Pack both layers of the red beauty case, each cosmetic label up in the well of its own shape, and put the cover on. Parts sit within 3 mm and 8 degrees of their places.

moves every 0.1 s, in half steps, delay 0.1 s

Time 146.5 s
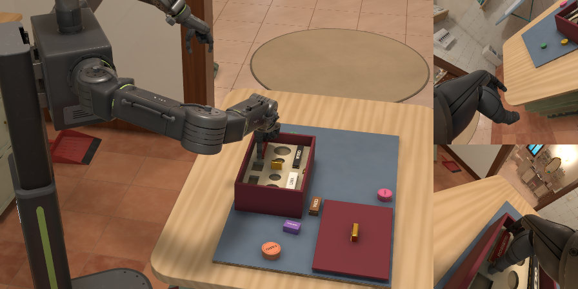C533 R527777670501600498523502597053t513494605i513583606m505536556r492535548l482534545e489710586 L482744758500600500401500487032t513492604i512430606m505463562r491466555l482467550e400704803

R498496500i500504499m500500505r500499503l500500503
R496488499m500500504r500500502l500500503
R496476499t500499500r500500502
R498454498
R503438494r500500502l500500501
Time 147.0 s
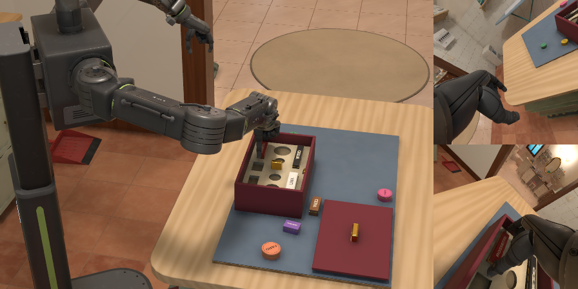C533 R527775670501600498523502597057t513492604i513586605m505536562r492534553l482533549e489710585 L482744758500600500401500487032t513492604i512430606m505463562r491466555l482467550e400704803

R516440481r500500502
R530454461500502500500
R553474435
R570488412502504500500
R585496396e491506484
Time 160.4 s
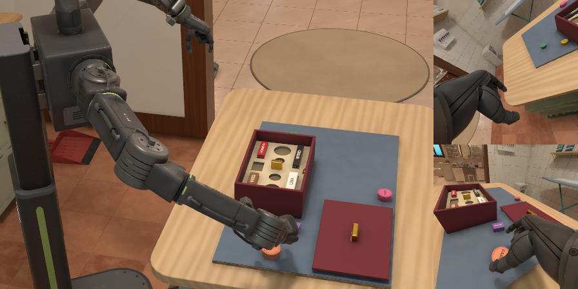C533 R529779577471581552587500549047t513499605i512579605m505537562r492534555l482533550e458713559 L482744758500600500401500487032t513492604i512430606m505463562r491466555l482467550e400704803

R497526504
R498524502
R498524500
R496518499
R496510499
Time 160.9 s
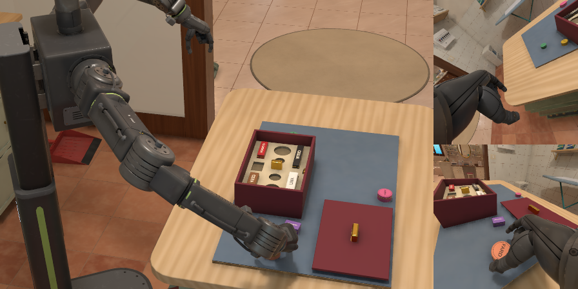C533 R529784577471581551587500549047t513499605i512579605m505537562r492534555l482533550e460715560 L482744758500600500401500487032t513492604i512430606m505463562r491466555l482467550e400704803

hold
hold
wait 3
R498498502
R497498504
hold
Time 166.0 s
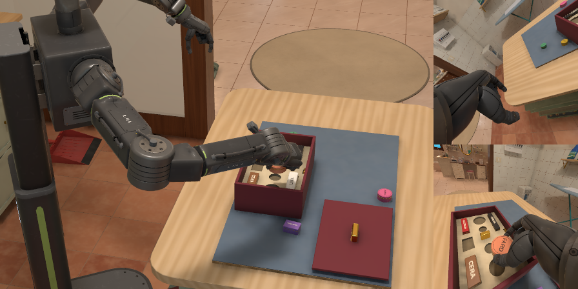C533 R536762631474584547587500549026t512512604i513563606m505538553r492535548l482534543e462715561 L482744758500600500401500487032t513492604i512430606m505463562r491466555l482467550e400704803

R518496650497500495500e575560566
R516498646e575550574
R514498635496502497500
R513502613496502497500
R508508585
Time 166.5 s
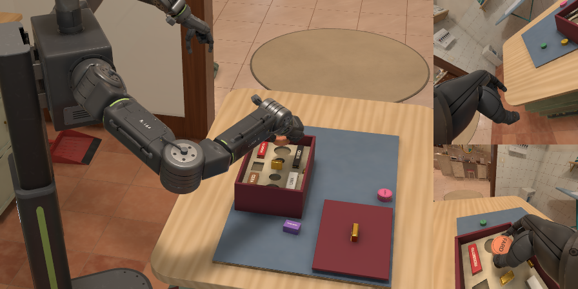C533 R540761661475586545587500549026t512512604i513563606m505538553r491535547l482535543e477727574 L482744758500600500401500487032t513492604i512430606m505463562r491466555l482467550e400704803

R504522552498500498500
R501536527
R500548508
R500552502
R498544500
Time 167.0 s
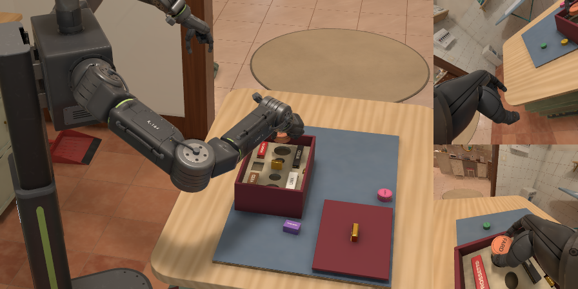C533 R541768671476587544587499549026t512512604i513563606m505538553r491535547l482535543e482732583 L482744758500600500401500487032t513492604i512430606m505463562r491466555l482467550e400704803

R498532500
R496516499
Rt502513498r500501499
R498500500
hold
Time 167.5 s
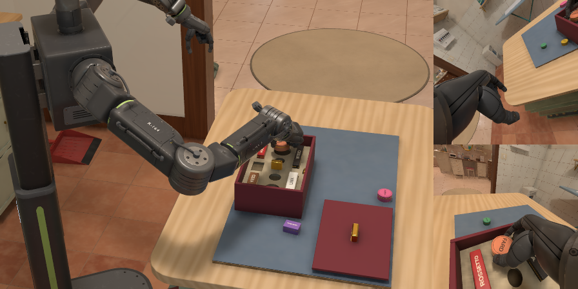C533 R541773671476587544587499549026t513512604i513563606m505538553r491536547l482535543e481735583 L482744758500600500401500487032t513492604i512430606m505463562r491466555l482467550e400704803

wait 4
R498498498
hold
hold
hold
R498504500500500498500
R498508500499500496500
R498514500
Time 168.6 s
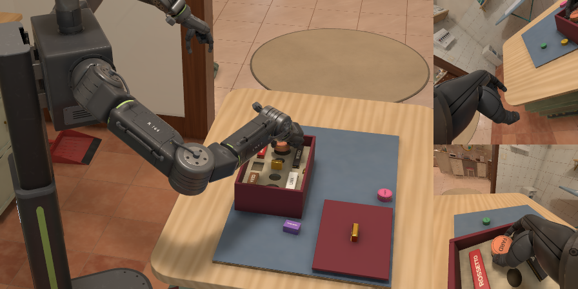C533 R541774670477587544587498549026t513512604i513563606m505538553r491536547l482535543e481735583 L482744758500600500401500487032t513492604i512430606m505463562r491466555l482467550e400704803

R498512502
R497510504
R495504503502500500500
R496502501506500503500
R498502498511500506500
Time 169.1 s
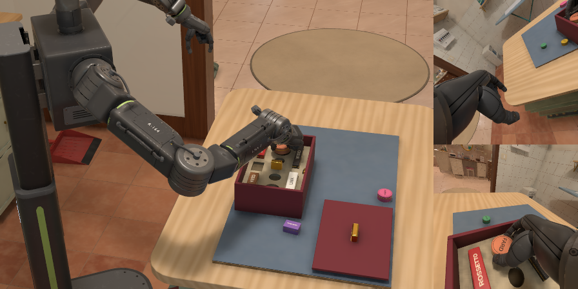C533 R541776671477587544587498549026t513512604i513563606m505538553r491536547l482535543e481736583 L482744758500600500401500487032t513492604i512430606m505463562r491466555l482467550e400704803

R499506496515500509500
R501506494515500509500t500512499
hold
hold
R496502499502500500500
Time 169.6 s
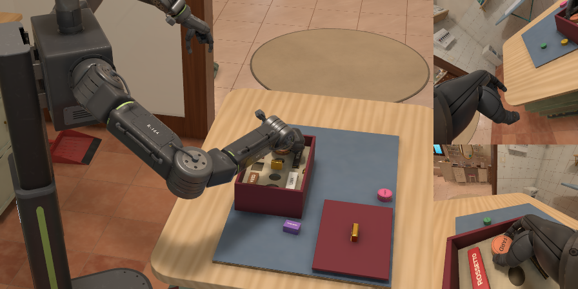C533 R542777670473582551587498549026t513512605i513563606m505538553r491536547l482535543e480737583 L482744758500600500401500487032t513492604i512430606m505463562r491466555l482467550e400704803

hold
hold
R498500502t500509499i501490498
Rt500503500i500496500
Rt500499500i500501500
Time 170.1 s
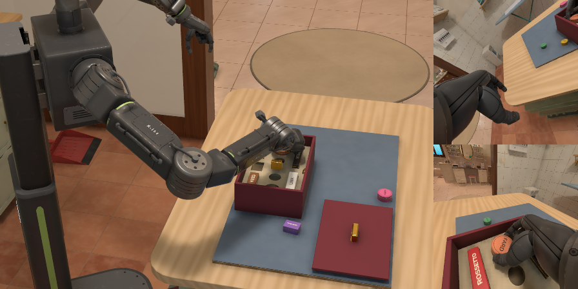C533 R542777670473581551587498549026t513512605i513564606m505538553r491536547l482535543e480738583 L482744758500600500401500487032t513492604i512430606m505463562r491466555l482467550e400704803

Rt500499500i500501500
Rt500498500i500502500
Rt500498500i500502500
Rt500495500i500506500m500500501r500499501l500500501
Rt500497500m500499505l500499503
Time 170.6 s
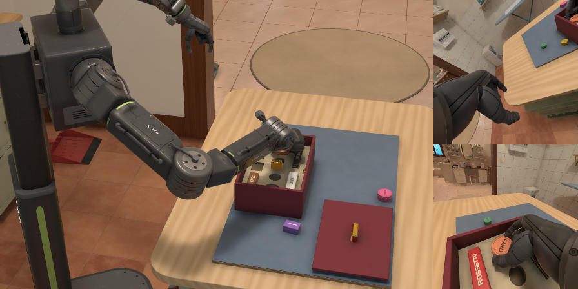C533 R541777670473581551587498549030t513510605i513567606m505538553r491536547l482535543e480738583 L482744758500600500401500487032t513492604i512430606m505463562r491466555l482467550e400704803

Rm500500505r500498505
Rm500500505r500499504l501499504
R498496500m500500505l500500503
R498486500r500500502
R496474497l500500501
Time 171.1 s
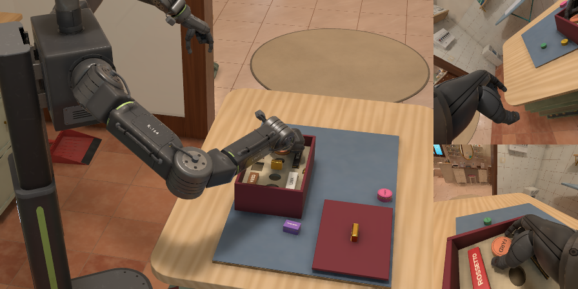C533 R541777670473581551587498549035t513507605i513571606m505537561r491534552l481534548e480737583 L482744758500600500401500487032t513492604i512430606m505463562r491466555l482467550e400704803

R497454495m500500501r500500502l501500501
R496440489498504500500t500501500
R498444469492512498500r500500502
R497460442485522495500l500499501
R498478408477534493500
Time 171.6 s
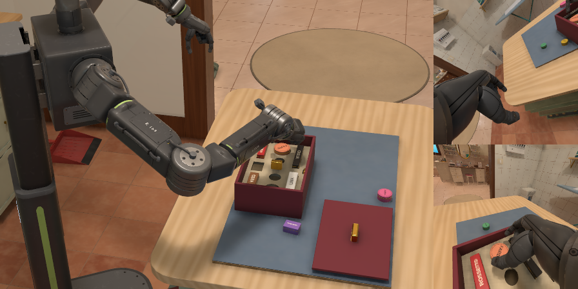C533 R541767666477584550590499543034t513507605i513571606m505537562r491534554l482534549e479732579 L482744758500600500401500487032t513492604i512430606m505463562r491466555l482467550e400704803

R495490381471544494500r500500501
R497494361464550495500
R496496353462554497500
R499496349459556500500
R499498349460556504500
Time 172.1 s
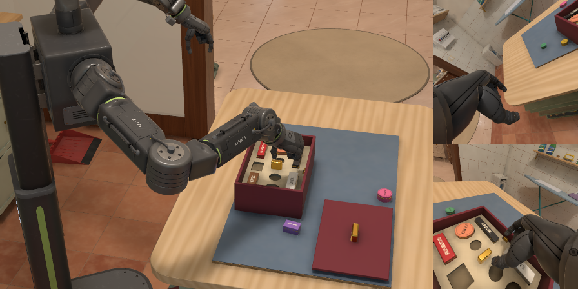C533 R542766636495595532600502508034t513508605i513571606m505537562r492534555l482533550e468720566 L482744758500600500401500487032t513492604i512430606m505463562r491466555l482467550e400704803

R501498351460556508500
R502500354461556511500
R501500370465550512500
R501504390471542511500
R498514424480528508500
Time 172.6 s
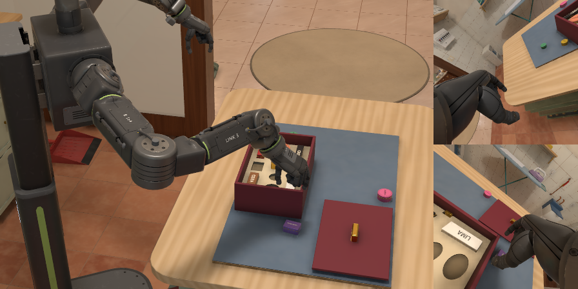C533 R543766606497600508595506469034t513508605i513571606m505537562r492534555l482533550e463714561 L482744758500600500401500487032t513492604i512430606m505463562r491466555l482467550e400704803

R499528455489518506500
R498550479
R499566494
R498572498498500502500
R498566500
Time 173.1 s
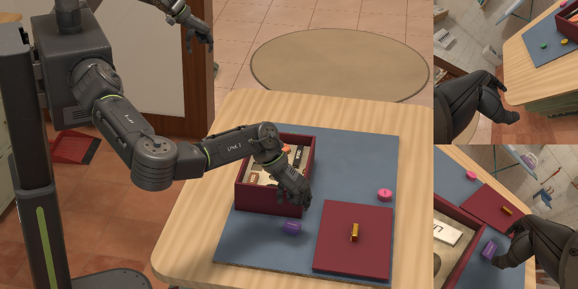C533 R543777600494600503592507461034t513508605i513571606m505537562r492534555l482533550e464717562 L482744758500600500401500487032t513492604i512430606m505463562r491466555l482467550e400704803

R498550500
R496534501
hold
R498506502
hold
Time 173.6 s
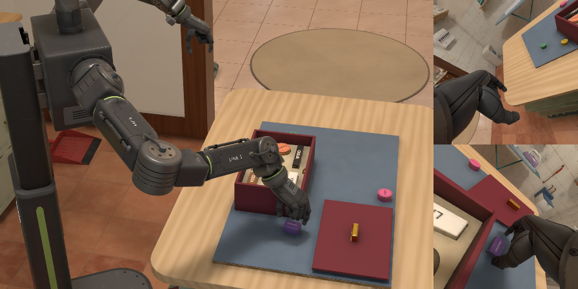C533 R543784600494600503592507461034t513508605i513571606m505537562r492534555l482533550e464720563 L482744758500600500401500487032t513492604i512430606m505463562r491466555l482467550e400704803

hold
R498498500
R498500500
R498512500
R500524500
R500528500
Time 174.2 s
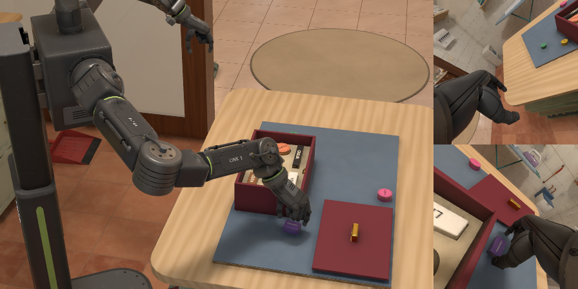C533 R543785600494600503592507461034t513508605i513571606m505537562r492534555l482533550e465720563 L482744758500600500401500487032t513492604i512430606m505463562r491466555l482467550e400704803

R500524500e509504506
Re506500503
R498504500
hold
hold
hold
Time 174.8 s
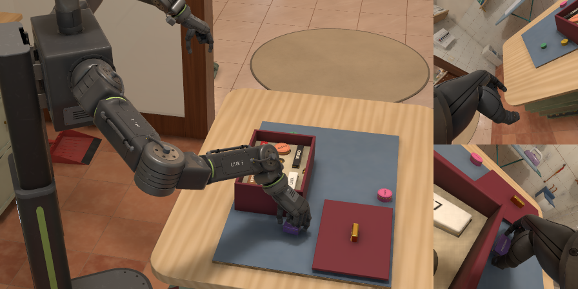C533 R543789600494600503592507461034t513508605i513571606m505537562r492534555l482533550e466721564 L482744758500600500401500487032t513492604i512430606m505463562r491466555l482467550e400704803

Rt500504500i500497500
hold
Rt500504500
Rt500504500i500496500
Rt499504500
Rt499504500i500495500
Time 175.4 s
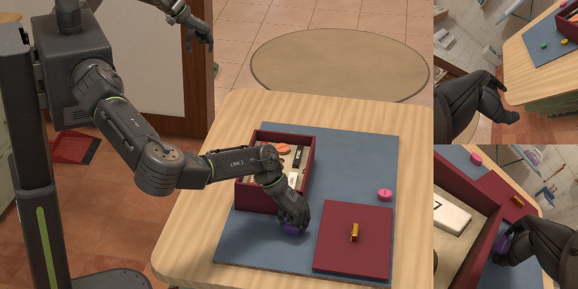C533 R543789600494600503592507461027t513513605i513567606m505537562r492534555l482533550e466721564 L482744758500600500401500487032t513492604i512430606m505463562r491466555l482467550e400704803

Rt500504500i500494500
Rt500500499i500498500
Rt500505499i500495499
Rt501510498i501490498m500500498r500500498l501500498
Rt501513498i501488497m500500497
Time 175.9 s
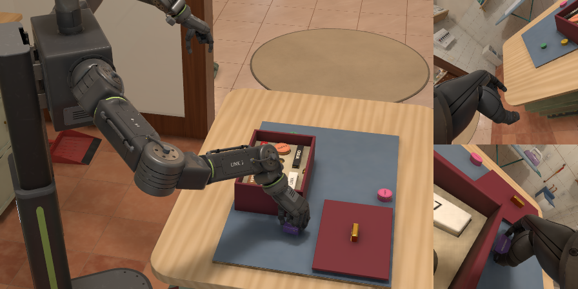C533 R543789600494600503592507461023t512515604i512563605m505537562r492534555l482533549e466721564 L482744758500600500401500487032t513492604i512430606m505463562r491466555l482467550e400704803

Rr500500498
R498492500t501513498i501488498m500500497r500500498l501500498
R498482500r500500498
R498460500m500500497r500500498l500500498
R498432502
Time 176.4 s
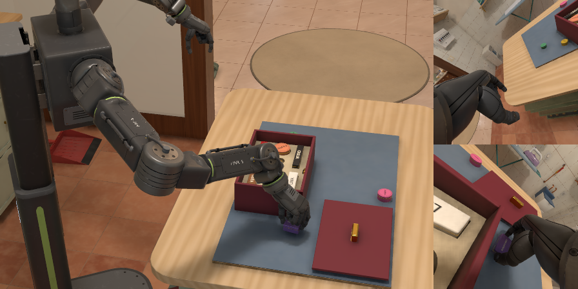C533 R543788600494600503592507461022t513515604i512563605m505537558r492534552l483533547e465721564 L482744758500600500401500487032t513492604i512430606m505463562r491466555l482467550e400704803

R495408505500496500500m500500498r500500498l500500498
R494392511500490498500m500500498r500500498
R488396522500478498500
R483408537503462496500m500500498r500501498l500501499
R475434554503446496500
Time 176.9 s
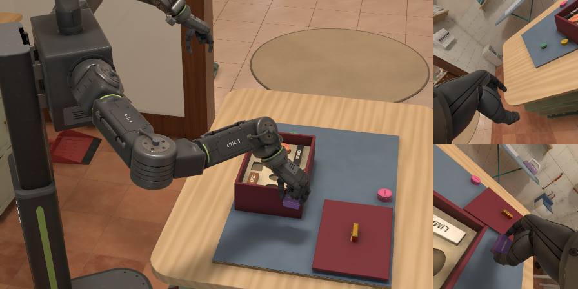C533 R542768602495600502595506468022t513515604i512563605m505537554r492534549l482533544e463715562 L482744758500600500401500487032t513492604i512430606m505463562r491466555l482467550e400704803

R470460568505434495500
R467480575505426495500
R466492579507422495500
R466498579507422495500t500513498m500501499r500501499l500501499
R466500581509420496500
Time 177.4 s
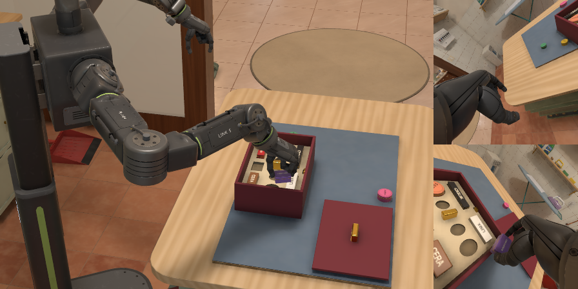C533 R536761617497600503598503519022t513515604i512563605m505537553r492535548l482534544e459711559 L482744758500600500401500487032t513492604i512430606m505463562r491466555l482467550e400704803

R466500579509420496500
R466500581511420498500
R468500581511422498500
R468500581510422500500
R468500579510422500500
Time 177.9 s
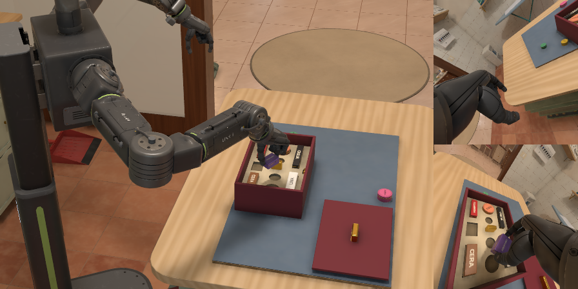C533 R529761636496600507567498574023t512516604i512563605m505538552r492535547l482535543e463715562 L482744758500600500401500487032t513492604i512430606m505463562r491466555l482467550e400704803

R469500577510424502500
R472502570510432502500e549536540
R477502557508444502500
R484510540504460501500
R489524524502478500500
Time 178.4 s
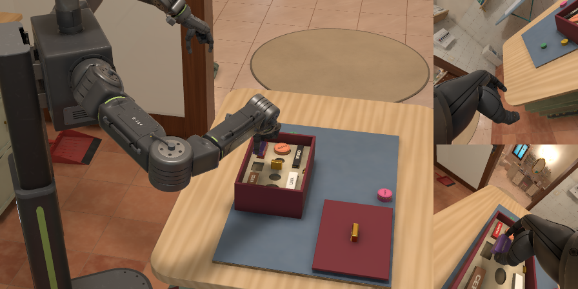C533 R524762649491599510528493596023t512516604i512563605m505538552r492535547l482535543e471721568 L482744758500600500401500487032t513492604i512430606m505463562r491466555l482467550e400704803

R494540511502490502500
R495552503
R498550500
R498540500
R498524500
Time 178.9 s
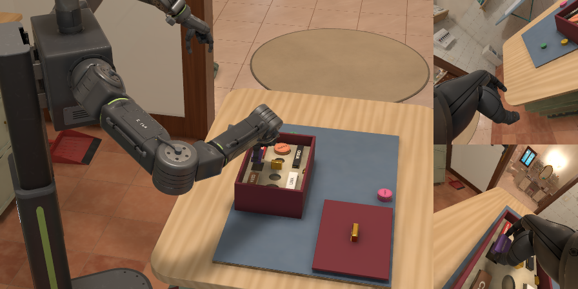C533 R523771651489599510521493597023t512516604i512563605m505538552r492535547l482535543e473726571 L482744758500600500401500487032t513492604i512430606m505463562r491466555l482467550e400704803

hold
hold
hold
R498504500500500498500
R496510499501500496500
R496512497
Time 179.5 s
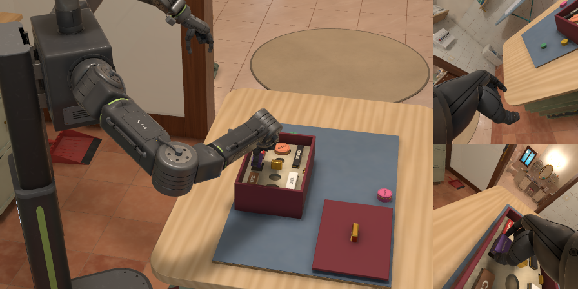C533 R523773651489599510522493597023t512516604i512563605m505538552r492535547l482535543e473726571 L482744758500600500401500487032t513492604i512430606m505463562r491466555l482467550e400704803

R498512498
R501508496
R501504496
R498502498491500494500
R495504503482500488500
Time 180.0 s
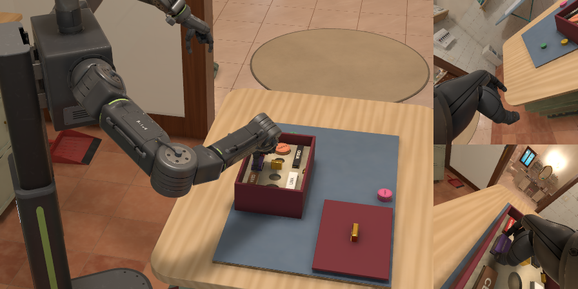C533 R523776651491599510521492597023t512516604i512563605m505538552r492535547l482535543e473727571 L482744758500600500401500487032t513492604i512430606m505463562r491466555l482467550e400704803

R493504507476500485500
R492506509478500486500
R495502507486500489500
hold
hold
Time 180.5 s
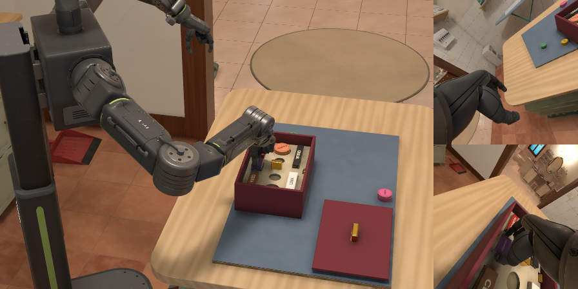C533 R522777652500600496521504598023t512516604i512563605m505538552r492535547l482535543e474727572 L482744758500600500401500487032t513492604i512430606m505463562r491466555l482467550e400704803

hold
Rt501509498i502490498
Rt500503500i500497500
R498500500t500499500i500501500
Rt500499500i500501500
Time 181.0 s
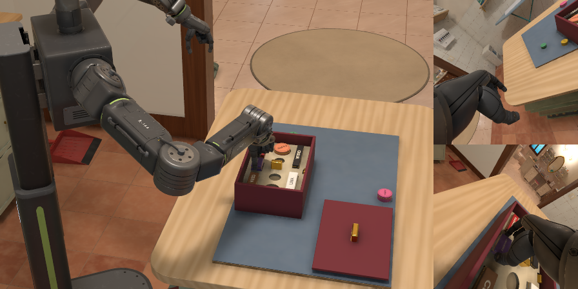C533 R522777652500600496521504598024t512515604i512564606m505538552r492535547l482535543e474727572 L482744758500600500401500487032t513492604i512430606m505463562r491466555l482467550e400704803

Rt500498500i500502500
Rt500498500i500502500
Rt500497500i500504500
R498498500i500502500m500499503r500500501l500500501
Rm500499506r500498503l500499503
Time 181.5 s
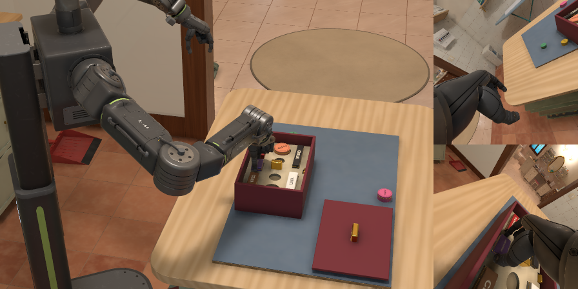C533 R522777652500600496521504598028t512512605i512567606m505538552r492535547l482535543e474727572 L482744758500600500401500487032t513492604i512430606m505463562r491466555l482467550e400704803

Rm500499507r500499505l501498504
R498496500m500500506r500499503l501499504
R498488500t501500500m500500504r500500502l500500503
R498474500r500500502l500500502
R498454502
